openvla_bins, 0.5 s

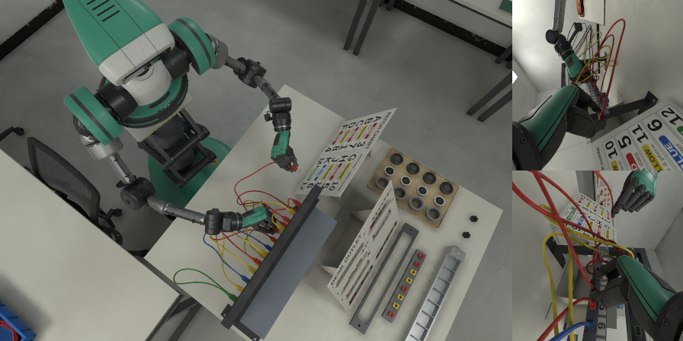R 59 200 1119, 68 61 41, 64 -76 9, 0, tips 10 36 124, 23 55 126, 6 45 63, -10 43 56, -22 42 51. L 130 -13 1161, 63 70 35, 65 -72 27, 3, tips 16 -34 124, 16 -58 126, 7 -45 62, -10 -43 56, -22 -42 51. Base. Camera 1310, 0 -36 -93

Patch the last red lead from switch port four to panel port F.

126 130 127 142 140 136 0 127 120 131 127 136 132 128 128 128 128 128 128 128 128 128 128 128 128 128 128 128 0 128 128 128 128 128 128 128 128 128 128 128 128 128 128 128 128 128 128
